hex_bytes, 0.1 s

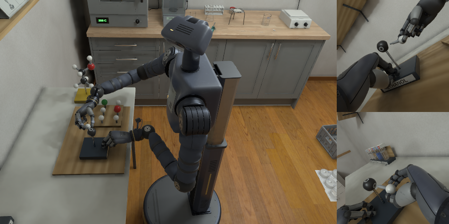R -370 922 942, 37 43 -82, -86 -17 -48, 22, tips 16 27 124, 24 65 125, 6 64 125, -10 43 56, -22 42 51. L -276 996 882, -69 70 -18, 68 71 19, 0, tips 15 -51 120, 25 -53 126, 6 -55 126, -10 -42 59, -22 -41 54. Base. Camera 1038, 2 65 76, 100 -4 0

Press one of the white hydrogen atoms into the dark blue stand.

80180D81B82F82D7CCEC77F07FE7FF800800800800800800800800800800800800800800800800800800FFF800800800800800800800800800800800800800800800800800800
